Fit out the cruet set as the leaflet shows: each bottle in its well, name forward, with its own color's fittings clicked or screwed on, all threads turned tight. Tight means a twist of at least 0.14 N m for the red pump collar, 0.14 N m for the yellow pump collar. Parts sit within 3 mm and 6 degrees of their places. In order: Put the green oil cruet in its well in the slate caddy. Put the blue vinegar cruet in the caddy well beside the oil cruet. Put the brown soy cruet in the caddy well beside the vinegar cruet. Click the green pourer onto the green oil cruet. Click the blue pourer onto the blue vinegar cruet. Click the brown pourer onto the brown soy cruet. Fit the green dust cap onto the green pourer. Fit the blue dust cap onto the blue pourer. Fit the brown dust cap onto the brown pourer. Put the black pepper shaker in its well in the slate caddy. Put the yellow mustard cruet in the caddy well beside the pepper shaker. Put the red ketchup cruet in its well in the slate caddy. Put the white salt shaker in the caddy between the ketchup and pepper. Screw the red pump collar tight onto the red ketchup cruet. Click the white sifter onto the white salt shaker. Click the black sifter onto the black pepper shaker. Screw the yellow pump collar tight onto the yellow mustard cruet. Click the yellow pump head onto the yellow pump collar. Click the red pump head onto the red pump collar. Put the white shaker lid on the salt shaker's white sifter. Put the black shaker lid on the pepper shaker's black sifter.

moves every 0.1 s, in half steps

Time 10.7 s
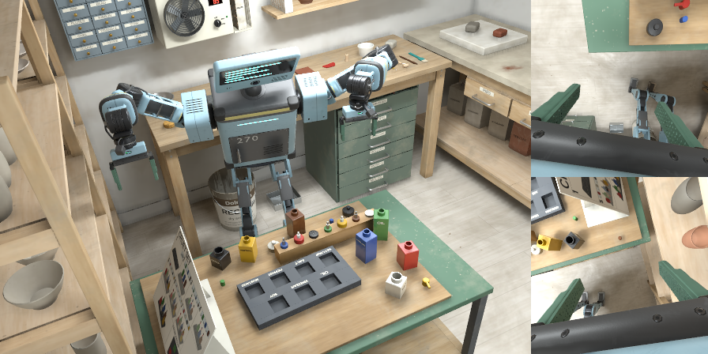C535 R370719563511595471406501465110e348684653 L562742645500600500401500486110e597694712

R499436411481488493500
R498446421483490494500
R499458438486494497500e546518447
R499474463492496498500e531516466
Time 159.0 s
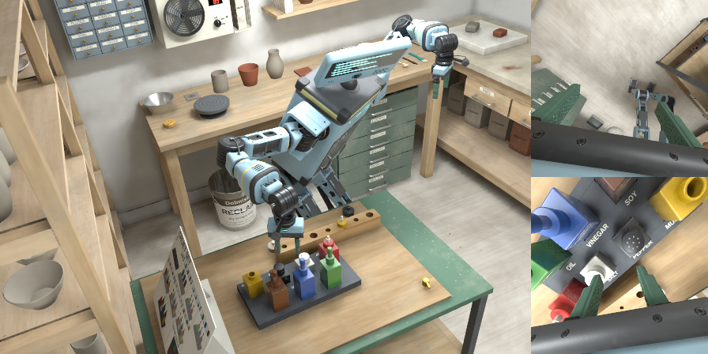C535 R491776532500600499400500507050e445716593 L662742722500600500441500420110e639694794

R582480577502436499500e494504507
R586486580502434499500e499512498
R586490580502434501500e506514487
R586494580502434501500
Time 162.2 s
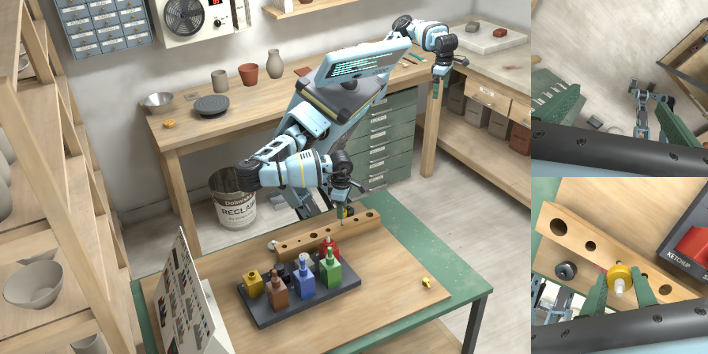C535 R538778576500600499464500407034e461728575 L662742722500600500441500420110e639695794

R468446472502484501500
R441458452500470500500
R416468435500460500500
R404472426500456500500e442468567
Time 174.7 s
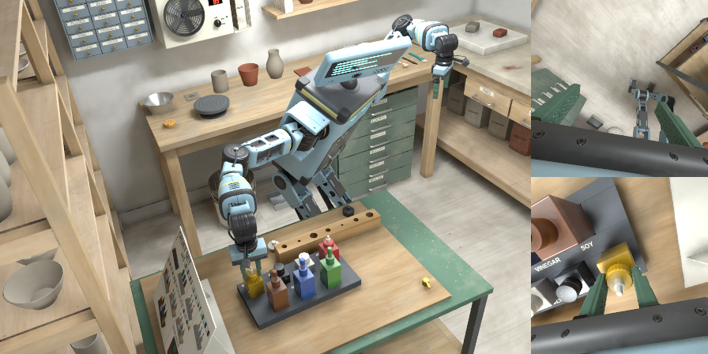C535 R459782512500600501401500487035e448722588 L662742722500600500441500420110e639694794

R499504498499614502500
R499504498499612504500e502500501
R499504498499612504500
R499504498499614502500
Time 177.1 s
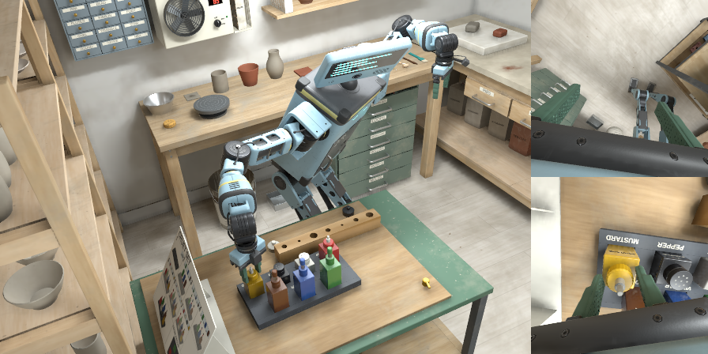C535 R459783512501600501562499578046e449718587 L662742721500600500441500420110e639695794

R500500500500392500500
R500500500500390500500
R500500500502388501500
R500500500502390501500
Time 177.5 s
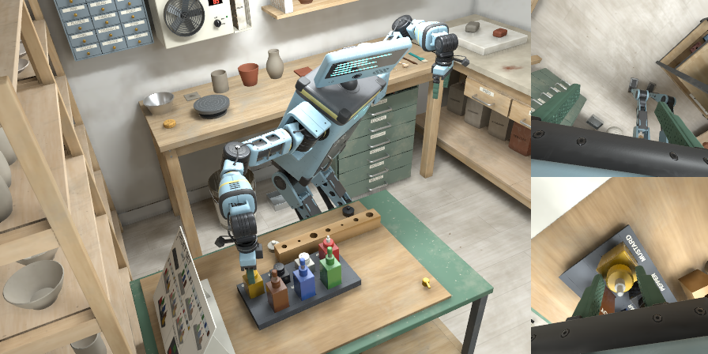C535 R459782512500600501485499599046e449719587 L662742722500600500441500420110e639695794

R500500500501390498500e496514499
R500500500501390498500
R500502500502390501500
R500502500502390501500
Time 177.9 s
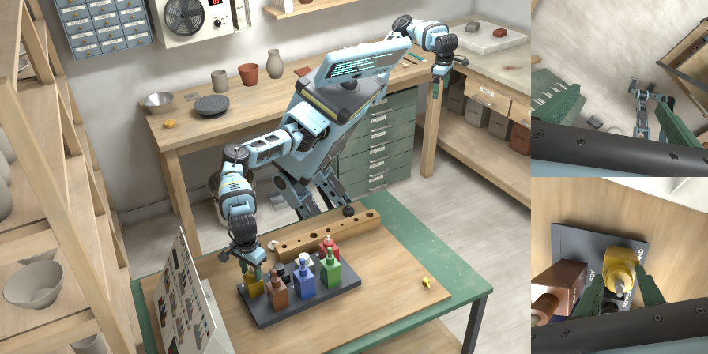C535 R459783512499600501417499556046e449721587 L662742722500600500441500420110e639695794

R502500501501388498500
R500500500501390498500
R500500500502390501500
R500500500502390501500
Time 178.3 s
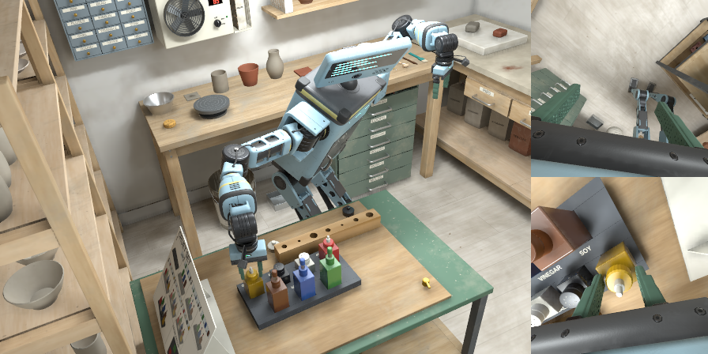C535 R459783512499600501403499478046e449722588 L662742722500600500441500420110e639695794

R500500500501390498500
R498500499501390498500
R500500500500390500500e498508501
R500500500500390500500
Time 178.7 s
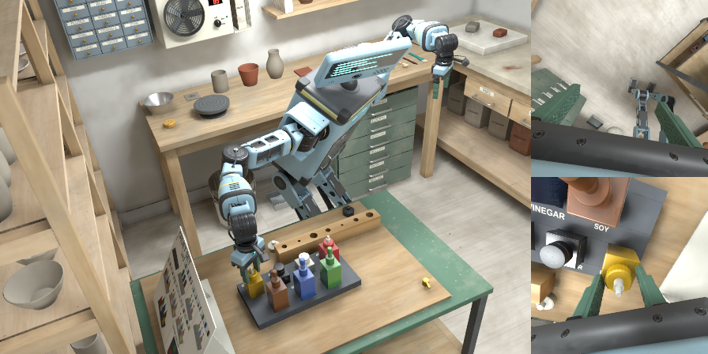C535 R459783512499600500450500413046e448723588 L662742722500600500441500420110e639695794

R500500500500390500500
R500500500500388500500
R500500500502390501500
R500500500502390499500
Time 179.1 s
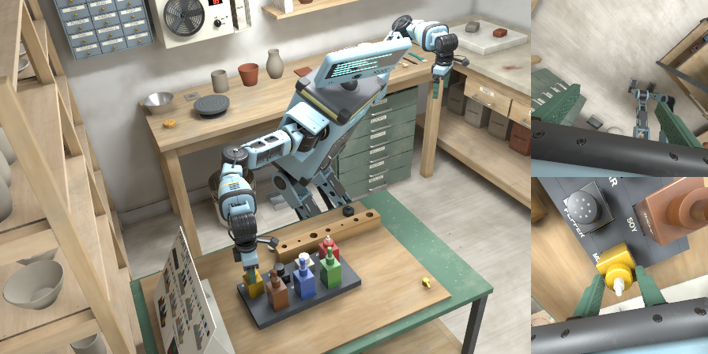C535 R459782512500600500530500405046e448723588 L662742722500600500441500420110e639695794

R500500500501398498495
R500500500500436500500
R500500500500476500495
hold
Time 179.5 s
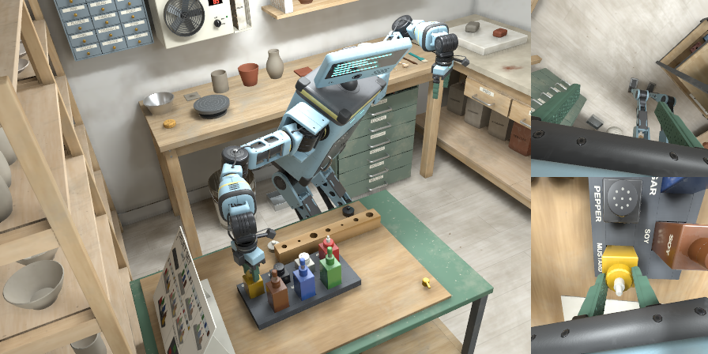C535 R459783512500600500564500424036e448723588 L662742722500600500441500420110e639695794

R500500500500500500495
hold
R500500500500510500495e498508499
R500500500500550500500
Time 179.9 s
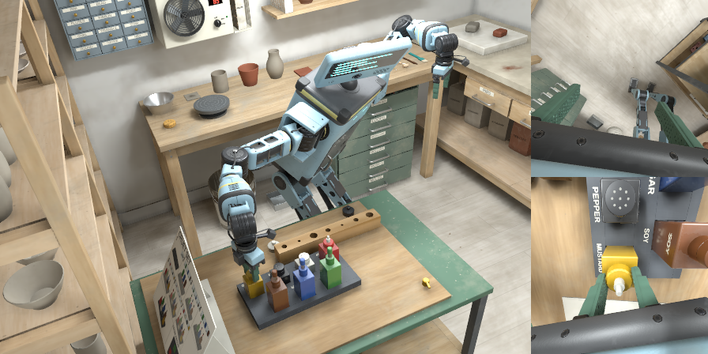C535 R459783512500600500559500419035e448724588 L662742721500600500441500420110e639695794

R500502500499592502500
R500502500499612502500
R501502498498618501500
R499502498499616502500
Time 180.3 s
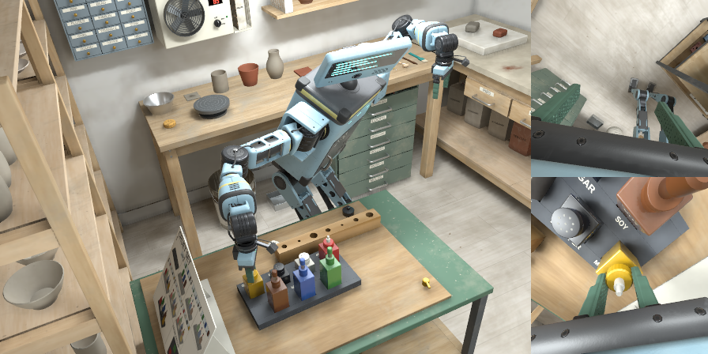C535 R459783512500600500480500402035e448723588 L662742722500600500441500420110e639694794

R501502498499618502500
R501502498499616502500e502498501
R501502498498618501500
R499502498498618501500
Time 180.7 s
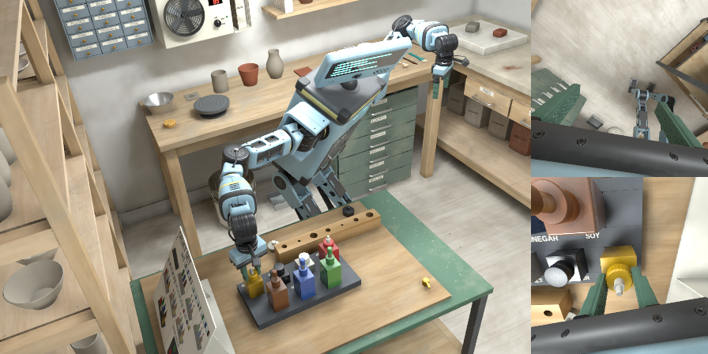C535 R459783512500600501412500453035e448722588 L662742722500600500441500420110e639695794

R499502498499616502500
R499502498499616504500e500504500
R499502498499618504500
R498502499497618503500
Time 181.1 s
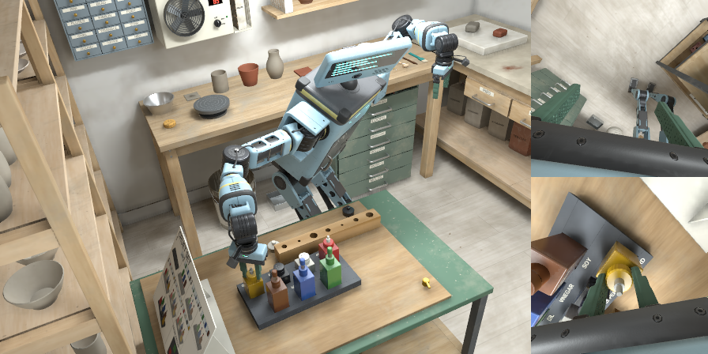C535 R460783512500600501407499537035e449722587 L662742722500600500441500420110e639694794

R498502499498618501500
R498502499499618502500
R498502499499618502500
R500502500499618502500
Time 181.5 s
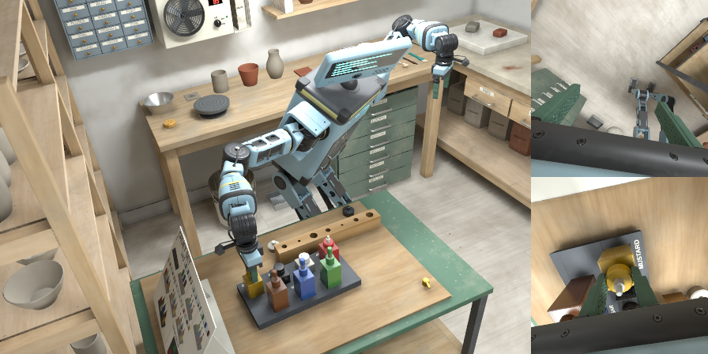C535 R459783512500600501469499595035e449720587 L662742722500600500441500420110e639694794

R500502500499618502500
R498502499499616502500
R498500499500616500500e500500500
R498500499500618500500
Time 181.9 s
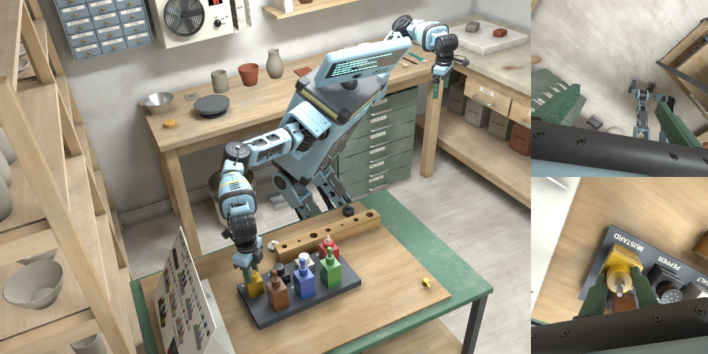C535 R459783512500600501552499585036e449719587 L662742722500600500441500420110e639695794

R501500498498612499500
R501500498499572502500
R501500498499528502500
hold
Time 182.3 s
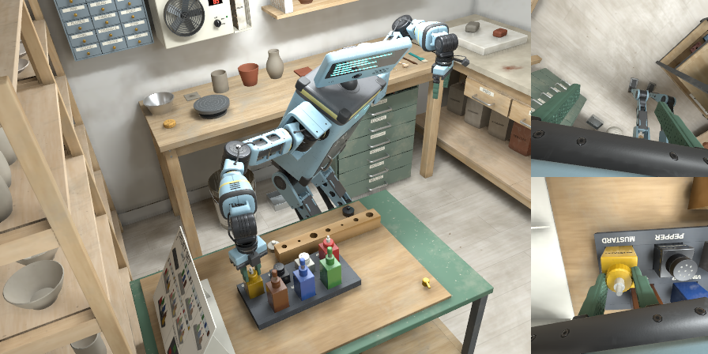C535 R459783512500600501582500557035e450718587 L662742721500600500441500420110e639695794

hold
R500500500500516500500
R500500500500528500500
R498500499500522500500
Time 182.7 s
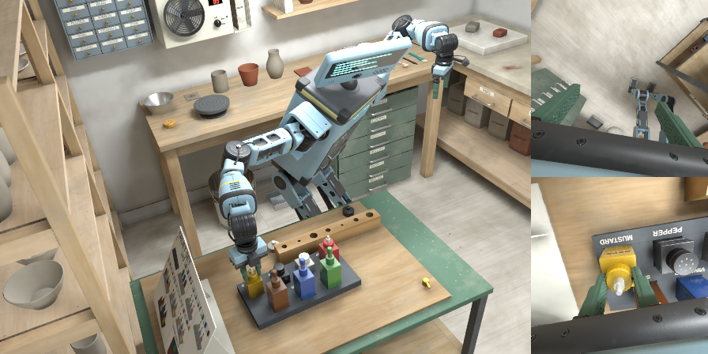C535 R459783512500600501589499547035e450718587 L662742721500600500441500420110e639695794

hold
hold
R501500498500502500511
hold
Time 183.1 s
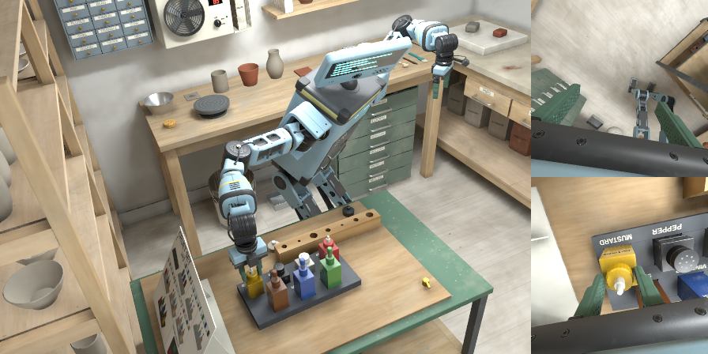C535 R459783512500600501589499545046e450718587 L662742721500600500441500420110e639695794

R500500500
hold
R499496502
R500470500
R504442499500498500490
